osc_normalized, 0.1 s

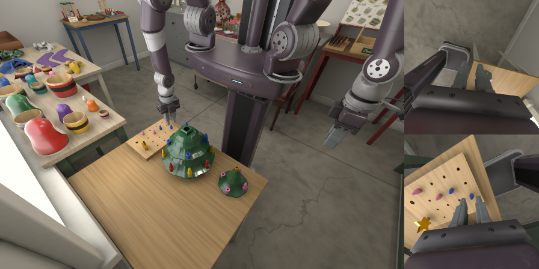R 277 -191 853, 0 0 -100, -97 25 0, 22. L 171 416 1051, 0 -1 -100, 99 11 0, 22. Base. Camera 695 363 1429, -55 -46 -70, -65 76 1

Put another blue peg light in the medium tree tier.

[0.003, 0.004, -0.053, 0.000, 0.000, 0.000, 0.54, 0.000, 0.000, 0.000, 0.000, 0.000, 0.000, 0.54, 0.000, 0.000, 0.000]
